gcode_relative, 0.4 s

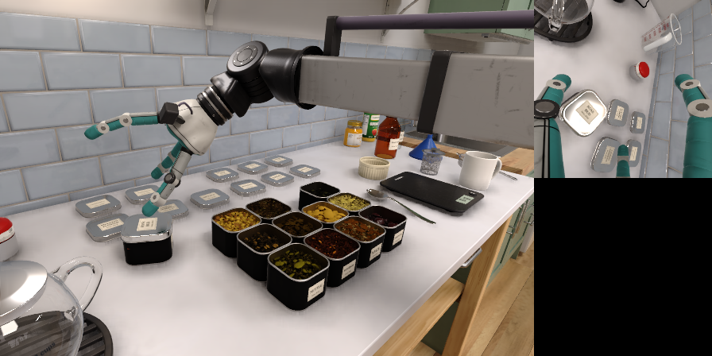R 811 -371 1056, 74 23 -63, 56 -73 39, 142, tips 0 -82 146, 71 41 146, -71 41 147. Camera 575 93 1242, 5 -93 -37, -100 -7 4

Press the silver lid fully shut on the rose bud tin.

G91 G1 X0.0 Y-0.2 Z35.5 A-0.2 B0.9 C0.0 S142.1
